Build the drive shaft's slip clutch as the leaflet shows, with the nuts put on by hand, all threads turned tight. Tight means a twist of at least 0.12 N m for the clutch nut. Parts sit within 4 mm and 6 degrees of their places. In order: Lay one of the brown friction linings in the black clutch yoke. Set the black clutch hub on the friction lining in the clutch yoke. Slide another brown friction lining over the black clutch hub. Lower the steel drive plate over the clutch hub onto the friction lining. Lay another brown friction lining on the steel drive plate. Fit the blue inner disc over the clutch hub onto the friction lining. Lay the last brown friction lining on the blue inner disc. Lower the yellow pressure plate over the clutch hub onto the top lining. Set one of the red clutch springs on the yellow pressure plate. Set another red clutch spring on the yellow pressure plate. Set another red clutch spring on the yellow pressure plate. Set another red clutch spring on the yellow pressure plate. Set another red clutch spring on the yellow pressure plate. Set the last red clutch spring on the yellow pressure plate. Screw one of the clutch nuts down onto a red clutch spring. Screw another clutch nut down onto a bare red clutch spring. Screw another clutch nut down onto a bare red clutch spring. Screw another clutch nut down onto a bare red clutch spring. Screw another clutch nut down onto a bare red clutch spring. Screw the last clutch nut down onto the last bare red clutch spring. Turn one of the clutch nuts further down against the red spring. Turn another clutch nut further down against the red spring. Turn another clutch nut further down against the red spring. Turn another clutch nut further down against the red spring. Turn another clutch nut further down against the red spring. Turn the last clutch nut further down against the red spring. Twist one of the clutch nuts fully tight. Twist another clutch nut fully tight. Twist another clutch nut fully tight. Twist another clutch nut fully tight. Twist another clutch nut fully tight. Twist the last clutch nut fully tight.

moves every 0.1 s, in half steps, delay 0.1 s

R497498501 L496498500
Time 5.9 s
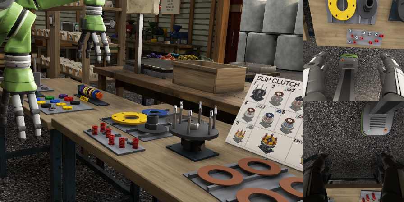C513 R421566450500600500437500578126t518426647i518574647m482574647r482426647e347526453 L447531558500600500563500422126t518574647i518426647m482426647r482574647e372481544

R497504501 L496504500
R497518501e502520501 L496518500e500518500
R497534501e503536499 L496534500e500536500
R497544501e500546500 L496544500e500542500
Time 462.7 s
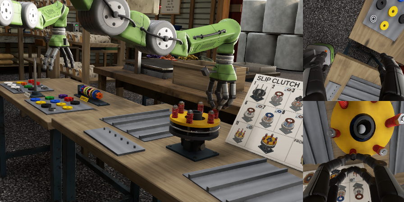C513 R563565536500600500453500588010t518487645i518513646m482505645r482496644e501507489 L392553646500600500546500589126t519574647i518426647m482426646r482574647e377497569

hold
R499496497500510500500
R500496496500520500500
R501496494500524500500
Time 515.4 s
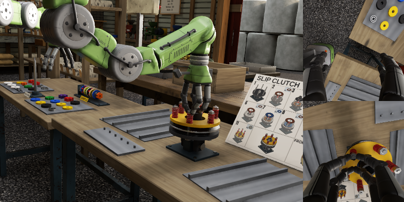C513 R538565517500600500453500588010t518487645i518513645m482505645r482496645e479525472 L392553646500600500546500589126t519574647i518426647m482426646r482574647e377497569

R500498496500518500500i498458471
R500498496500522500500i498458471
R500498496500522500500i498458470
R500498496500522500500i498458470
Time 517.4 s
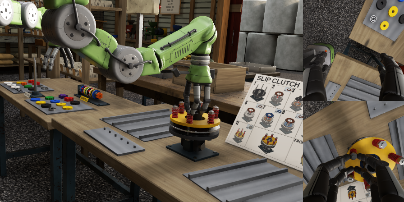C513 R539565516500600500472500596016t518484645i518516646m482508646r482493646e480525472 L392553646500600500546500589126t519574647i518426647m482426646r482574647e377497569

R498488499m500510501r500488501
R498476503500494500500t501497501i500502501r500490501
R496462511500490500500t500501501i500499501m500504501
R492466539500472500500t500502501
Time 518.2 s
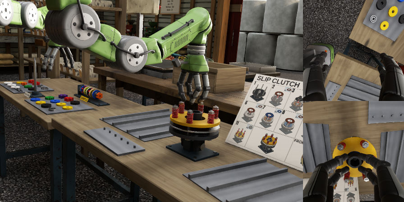C513 R536558533500600499435500576023t518480647i518520647m482520646r482481646e483517483 L392553646500600500546500589126t519574647i518426647m482426646r482574647e377497569

R482508589503438499500
R485520563503454499500
R493536528503478499500
R497532505503492499500
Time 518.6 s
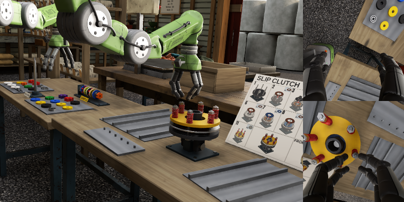C513 R532561550499600499411500546023t518480647i518520647m482520647r482481646e484515491 L392553646500600500546500589126t519574647i518426647m482426646r482574647e377497569

R499514497
hold
hold
hold
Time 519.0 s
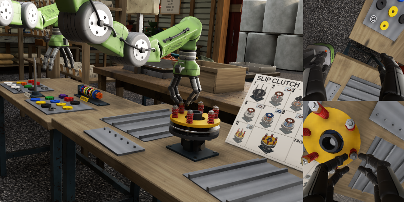C513 R532565550500600500410499545023t518480647i518519647m482520647r482481646e484517491 L392553646500600500546500589126t519574647i518426647m482426646r482574647e377497569

R498498499500504500500t500504500i500496500m500496500r500503500
R499498497500508500500t500505500i500495500m500495500r500504500
Rt500505500i500495500m500495500
Rt500505500i500495500m500495500r500504500
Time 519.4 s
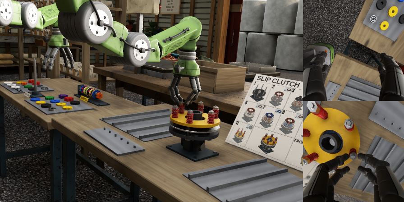C513 R532565550500600500412500548016t518484647i518516647m482517647r482483646e484517491 L392553646500600500546500589126t519574647i518426647m482426646r482574647e377497569

Rt500501500i500499500m500495500r500504500
Rm500495500r500504501
Rt500499499i500500499m500495500r500504500
Rm500495500r500505500
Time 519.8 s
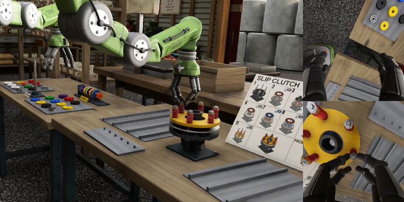C513 R532565550500600500412500548015t518485647i518516647m482511647r482487647e484517491 L392553646500600500546500589126t519574647i518426647m482426646r482574647e377497569

Rm500495500r500506500
R499500497498502499500m500495500r500505500
R499498497498512499500m500498500r500503500
R502498497500524500500t500512495i500482492m500483490r500517490
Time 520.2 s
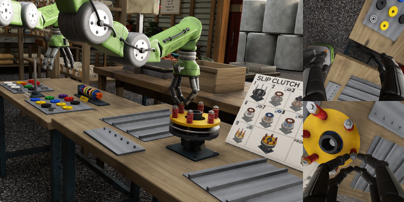C513 R532565550500600499413500549016t518484646i518516646m482507647r482492647e484517491 L392553646500600500546500589126t519574647i518426647m482426646r482574647e377497569

R504498493501536498500t500525488i500465481m500466477r500533478
R505498491501542498500t500533480i500456469m500458464r500542465
R504498493500538500500t500531481i500457470m500459466r500541467
R504498493500530500500
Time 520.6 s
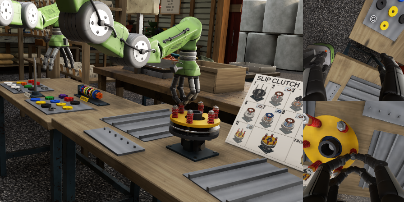C513 R533565549500600500429500571010t518487645i518513645m482504645r482495645e484518491 L392553646500600500546500589126t519574647i518426647m482426646r482574647e377497569

R501498494502528501500
R501498494500528500500t500530482
R501498494500526500500
R501496494500524500500
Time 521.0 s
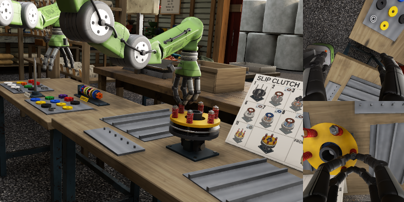C513 R534565548500600500446500584010t518487645i518513645m482504645r482495645e484518491 L392553646500600500546500589126t519574647i518426647m482426646r482574647e377497569

R500496496500516500500
hold
hold
hold
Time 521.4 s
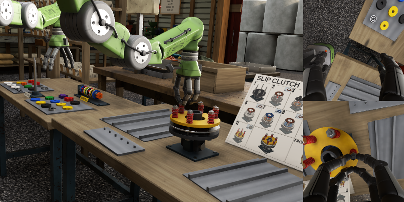C513 R534565548500600500454500589010t518487645i518513645m482504645r482495645e484518491 L392553646500600500546500589126t519574647i518426647m482426646r482574647e377497569

hold
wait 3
R499496497500508500500
R500496496500518500500
R500496496500522500500
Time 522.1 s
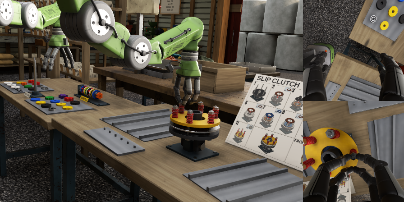C513 R534565548500600500459500591010t518487645i518513645m482504645r482495645e484519490 L392553646500600500546500589126t519574647i518426647m482426646r482574647e377497569

R500496496500524500500
R500496496500524500500
R500496496500524500500
R499496495502522501500
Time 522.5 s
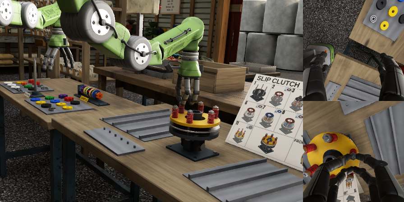C513 R534565547500600499476501597010t518487645i518513645m482504645r482495645e485519490 L392553646500600500546500589126t519574647i518426647m482426646r482574647e377497569

R499496495502522501500
R500496496500524500500
R500496496500522500500
R499496497500514500500
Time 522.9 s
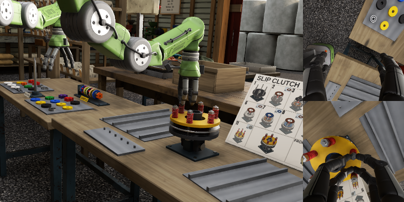C513 R535565546500600500492500600010t518487645i518513645m482504645r482495645e485520490 L392553646500600500546500589126t519574647i518426647m482426646r482574647e377497569

hold
R498496499
hold
hold
